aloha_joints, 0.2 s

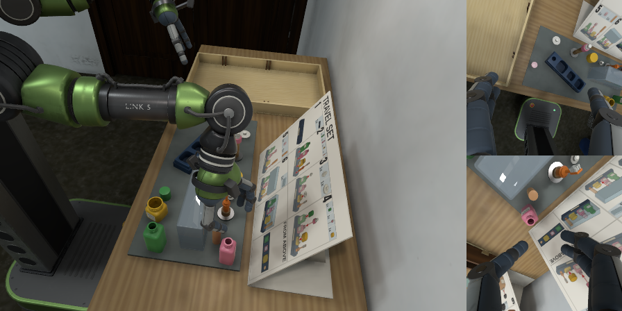R joints -7 24 66 -28 -101 -46, 634 -204 180, 28 5 -96, 55 81 20, 48, tips 0 -33 145, 12 32 147, -12 32 147. L joints 34 -15 119 57 -98 75, 422 285 257, 41 -11 -91, 21 -95 21, 126, tips 0 75 145, 12 -74 147, -12 -74 147. Torso joints 812. Base. Camera 653 -553 713, -5 69 -72, 99 13 5
[0.589, -0.262, 2.069, 0.996, -1.718, 1.301, 1.00, 0.000, 0.075, 0.145, 0.012, -0.074, 0.147, -0.012, -0.074, 0.147, -0.119, 0.424, 1.144, -0.492, -1.762, -0.810, 0.38, 0.000, -0.033, 0.145, 0.012, 0.032, 0.147, -0.012, 0.032, 0.147, 0.812, 0.000, 0.000, 0.000]

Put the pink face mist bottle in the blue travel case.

[0.590, -0.262, 2.070, 0.996, -1.719, 1.299, 1.00, 0.000, 0.075, 0.145, 0.012, -0.074, 0.147, -0.012, -0.074, 0.147, -0.128, 0.516, 0.959, -0.623, -1.665, -1.202, 0.39, 0.000, -0.033, 0.145, 0.012, 0.033, 0.147, -0.012, 0.033, 0.147, 0.812, 0.000, 0.000, 0.000]
